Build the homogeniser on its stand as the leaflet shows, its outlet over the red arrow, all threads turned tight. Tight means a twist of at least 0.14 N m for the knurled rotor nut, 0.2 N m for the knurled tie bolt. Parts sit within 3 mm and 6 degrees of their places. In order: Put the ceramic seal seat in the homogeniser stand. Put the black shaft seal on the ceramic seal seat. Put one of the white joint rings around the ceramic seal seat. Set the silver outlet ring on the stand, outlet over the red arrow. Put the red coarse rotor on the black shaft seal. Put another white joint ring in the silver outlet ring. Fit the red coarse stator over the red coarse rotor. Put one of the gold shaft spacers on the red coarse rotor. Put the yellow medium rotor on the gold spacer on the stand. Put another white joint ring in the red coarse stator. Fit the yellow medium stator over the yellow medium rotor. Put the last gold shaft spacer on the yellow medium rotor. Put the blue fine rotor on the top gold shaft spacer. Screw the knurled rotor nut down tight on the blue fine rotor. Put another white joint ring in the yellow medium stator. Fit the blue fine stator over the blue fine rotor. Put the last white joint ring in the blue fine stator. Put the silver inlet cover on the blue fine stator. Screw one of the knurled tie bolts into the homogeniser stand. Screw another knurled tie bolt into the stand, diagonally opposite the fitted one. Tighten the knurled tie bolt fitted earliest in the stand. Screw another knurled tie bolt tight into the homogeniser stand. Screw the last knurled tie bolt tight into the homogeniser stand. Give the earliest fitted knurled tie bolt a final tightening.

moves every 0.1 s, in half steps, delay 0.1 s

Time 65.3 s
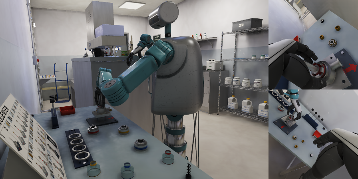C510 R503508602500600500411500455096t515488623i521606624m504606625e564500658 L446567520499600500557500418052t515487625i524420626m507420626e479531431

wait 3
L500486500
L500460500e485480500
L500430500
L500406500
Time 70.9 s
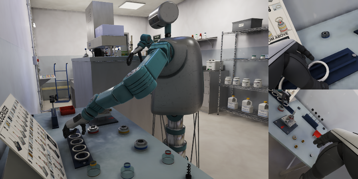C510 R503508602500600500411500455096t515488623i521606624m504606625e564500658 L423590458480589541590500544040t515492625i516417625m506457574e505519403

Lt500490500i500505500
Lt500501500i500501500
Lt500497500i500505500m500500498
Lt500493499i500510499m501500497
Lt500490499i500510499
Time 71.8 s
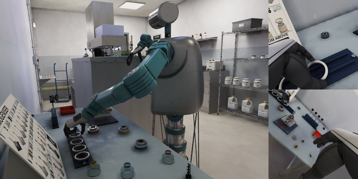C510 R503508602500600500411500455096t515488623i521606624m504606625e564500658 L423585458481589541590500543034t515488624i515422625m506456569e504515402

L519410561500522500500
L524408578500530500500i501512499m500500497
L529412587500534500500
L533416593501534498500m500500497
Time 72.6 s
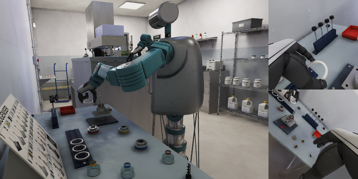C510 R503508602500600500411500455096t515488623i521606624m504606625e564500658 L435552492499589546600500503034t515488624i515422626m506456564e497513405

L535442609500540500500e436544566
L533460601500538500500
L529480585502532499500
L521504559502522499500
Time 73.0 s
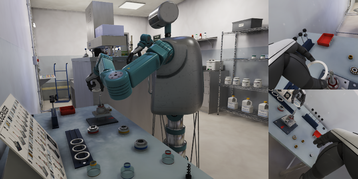C510 R503508602500600500411500455096t515488623i521606624m504606625e564500658 L443541513511589544597500475035t515488624i515422626m506455563e485522418

L511522532502512499500
L504520513
L501508504
hold
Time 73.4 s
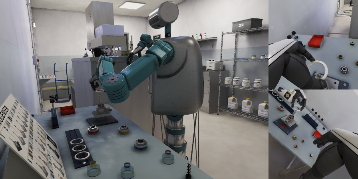C510 R503508602500600500411500455096t515488623i521606624m504606625e564500658 L445544519515589543595500468035t515488624i515422626m506455563e482527424

hold
L500526500
L501552502
L501578502501500502500
L501590504
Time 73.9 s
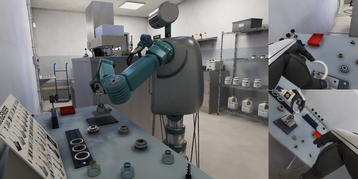C510 R503508602500600500411500455096t515488623i521606624m504606625e565500658 L445551520515589544595500468035t515488624i515422626m506455563e485530423

L501586502
L501570502
L501550502
L500536500
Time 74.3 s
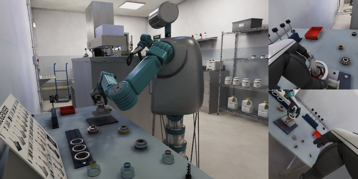C510 R503508602500600500411500455096t515488623i521606624m504606625e564500658 L445568520514589544595500468035t515488624i515422626m506455563e490536424

L500520500
hold
L500500500
hold
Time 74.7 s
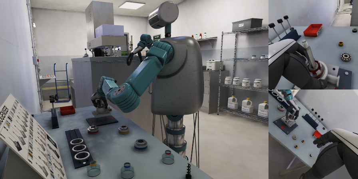C510 R503508602500600500411500455096t515488623i521606624m504606625e564500658 L445571520514589544595501468034t515488624i515422626m506455563e490537424

hold
Lt500495500i500506500
Lt500501500i500500501
Li500499500
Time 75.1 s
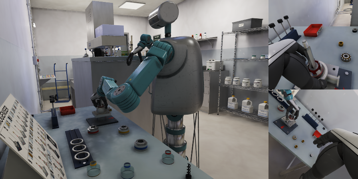C510 R503508602500600500411500455096t515488623i521606624m504606625e564500658 L445571520514589544595501468035t515488624i515421626m506455563e490536424

Lt500502500i500499500
Lt500502500i500498499
Lt500503500i500498500
Lt500507500i500491500m500501504
Li500491500m500500506
Lt500504500m500500506
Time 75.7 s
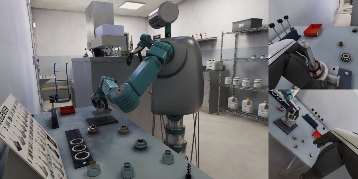C510 R503508602500600500411500455096t515488623i521606624m504606625e564500658 L445571520514589544595501468042t515493625i515416626m506456564e490536424

Lm500500506
Lm500501505
hold
L500490500m500500503
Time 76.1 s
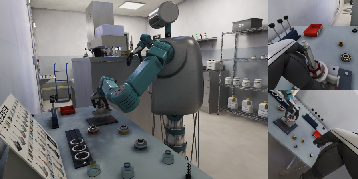C510 R503508602500600500411500455096t515488623i521606624m504606625e564500658 L445571520514589544595501468049t515497624i515410626m506456572e490536424

L500470500
L498444501
L500424500
L500412500e469466501
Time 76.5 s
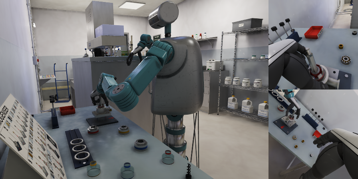C510 R503508602500600500411500455096t515488623i521606624m504606625e564500658 L445563520514589544595501468049t515497624i515410626m506456574e487533424

L500412500
L500424500
L500444500
L500466500
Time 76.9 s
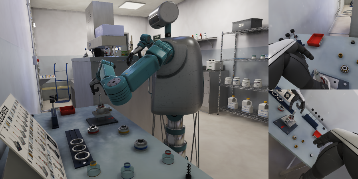C510 R503508602500600500411500455096t515488623i521606624m504606625e564500658 L445546520514589544595501468049t515497624i515410626m506456574e482527425

hold
hold
hold
hold
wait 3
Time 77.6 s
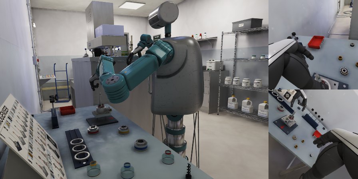C510 R503508602500600500411500455096t515488623i521606624m504606625e564500658 L445543520514589544595501468049t515497624i515410626m506456574e481527425

Li500499500
Lt500503500i502495500m499499511
Lt500509500i505490500m498486535
Lt500513499i506487499m499463547
Lt501512498i507490498m501443537
Lm502456517
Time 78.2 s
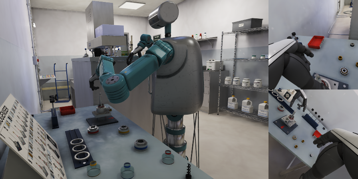C510 R503508602500600500411500455096t515488623i521606624m504606625e564500658 L445543520514589544595501468077t515508624i520397625m505434618e481527425

Lm502473502
Lt500501500m501488499
Lm500493499
hold
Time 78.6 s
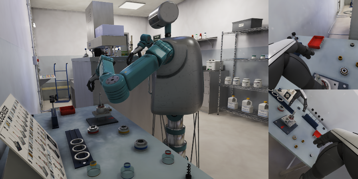C510 R503508602500600500411500455096t515488623i521606624m504606625e564500658 L445543520514589544595501468096t515513623i524398626m507397626e481527425

hold
L498512478493504504500t500495502i500503500m500506500
L496526455485508506500t500489501i500508499m500512500
L495542431479512508500t500488501i500507499m500512500
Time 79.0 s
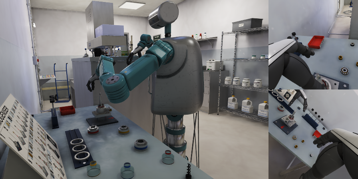C510 R503508602500600500411500455096t515488623i521606624m504606625e564500658 L445544519514590542594501467096t515512623i524400626m507395625e482526424

L494554414476514509500t500497501i500496499m500501500
L494562406472516512500t500495500i500497500m500501500
L493566404472516512500t500502498i500502499m500502500
L494570406472516512500t500500499i500502499
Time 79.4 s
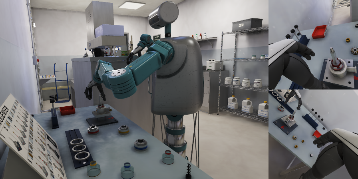C510 R503508602500600500411500455096t515488623i521606624m504606625e565500658 L443557499509597522590501456083t515501625i523403626m507404625e492516409

L495574410474516512500t500499499i500502499
L496578420477514513500t500497500i501500500m500502500
L497578432480512512500t500493501i500503501m500504500
L499566454488508508500t500499500i500501500m500501500
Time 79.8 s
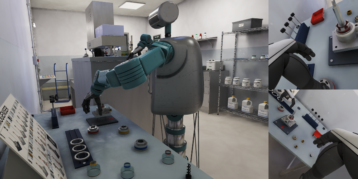C510 R503508602500600500411500455096t515488623i521606624m504606625e565500658 L442570482503600506585501448079t515500624i524406625m506407625e497510404

L499550475493504504500i500501500m500499500
L499528490
hold
hold
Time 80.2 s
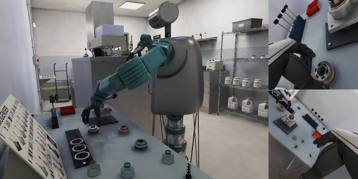C510 R503508602500600500411500455096t515488623i521606624m504606625e564500658 L442581475499600500583500444076t515499624i524407626m506408625e499510403

hold
hold
hold
L499498502
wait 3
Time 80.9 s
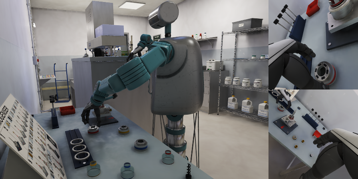C510 R503508602500600500411500455096t515488623i521606624m504606625e564500658 L442581475499600500583500445077t515499624i524407626m506408625e499511403

L501516502t500496500i500504500m500504500
L501534502i500501500m500502500
L501540502t500498500i500501500m500502500
L500536500t500495500i500505500m500506500
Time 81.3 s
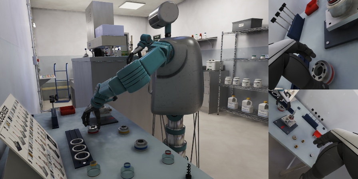C510 R503508602500600500411500455096t515488623i521606624m504606625e564500658 L442585476500600500583500445071t515496624i524409626m506410625e499513404

L500522500t500490500i500511500m500511500
Lt500488500i500511500m500512500
Lt500489500i500511500m500511500
Lt500502500i500505500m500505500
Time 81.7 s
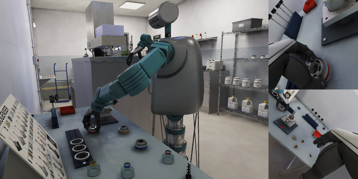C510 R503508602500600500411500455096t515488623i521606624m504606625e564500658 L442589476500600500583500445052t515488625i524420626m506421626e499516405

Lt500497500i500501500m500502500
Lt500488498i499504499m500504498
Lt501479497i499507499m500507498
L500496500t501479497i499508499m500508498
L501474502t501479497i499511499m500512498
L499448504502502499500
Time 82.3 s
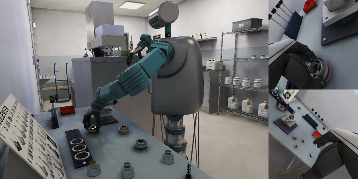C510 R503508602500600500411500455096t515488623i521606624m504606625e564500658 L442589476500600500583500445050t516487624i524421626m506421625e499515404

L501418512502504499500
L503396524500506500500
L503386539498508501500
L504390551500510500500
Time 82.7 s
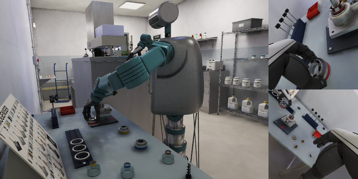C510 R503508602500600500411500455096t515488623i521606624m504606625e564500658 L442574478500600500582501443050t516487624i524422626m507422626e498509403

L505398563499512498500e460514526
L506402571500514500500e448530542
L506408579500516500500e434540560
L506416588500518500500e426538575
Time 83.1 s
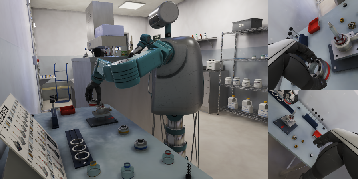C510 R503508602500600500411500455096t515488623i521606624m504606625e564500658 L443550493499600500576500435050t516487624i524422626m507422626e487513412

L506426594500520500500
L506440594500520500500
L507466583500518500500
L507490567500514500500
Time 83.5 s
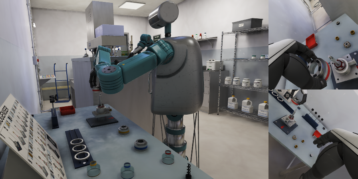C510 R503508602500600500411500455096t515488623i521606624m504606625e565500658 L445536512500600500566500425050t516487624i524422626m507422626e472518430

L504514543500508500500
L500526523501504502500
L500522508
hold
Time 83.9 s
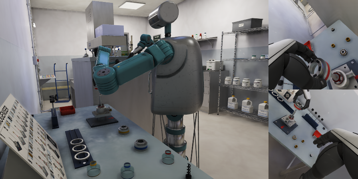C510 R503508602500600500411500455096t515488623i521606624m504606625e565500658 L445539519499600499562500421050t516487624i524422626m507422626e471520435

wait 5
L502498499
hold
hold
hold
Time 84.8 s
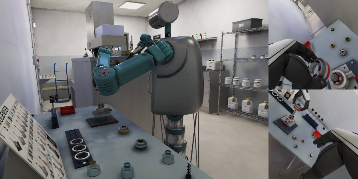C510 R503508602500600500411500455096t515488623i521606624m504606625e565500658 L445540520499600499562500421050t516487624i524422626m507422626e471521435

L501520502
L501542502502502499500
L500566500
L498576501500502500500
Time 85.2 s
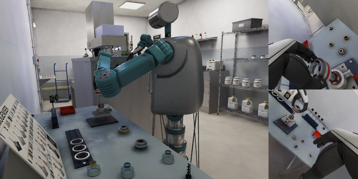C510 R503508602500600500411500455096t515488623i521606624m504606625e565500658 L445546520499600500561501421050t516487624i524422626m507422626e472523434

L498572501500502500500
L500558500
L500542500
L500532500
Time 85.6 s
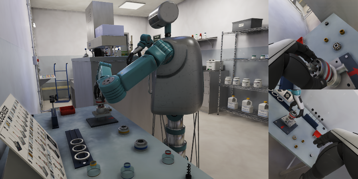C510 R503508602500600500411500455096t515488623i521606624m504606625e565500658 L445560520499600500560500420050t516487624i524422626m507422626e477529432

L500526500
L500524500
L502514499
hold
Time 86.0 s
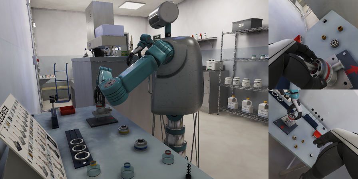C510 R503508602500600500411500455096t515488623i521606624m504606625e565500658 L445566520499600500560501420050t516487624i524422626m507422626e479531431

hold
L500500500
hold
L500502500t500489499i499505499m500506498
Lt499500500i500501500m500501500
Lt500501500i500499500m500499500
Lt500501500i500498500m500498500
Lt500501500i500498500m500498500
Lt500502500i500497500m500497500
Lt500508500i500492500m500492500
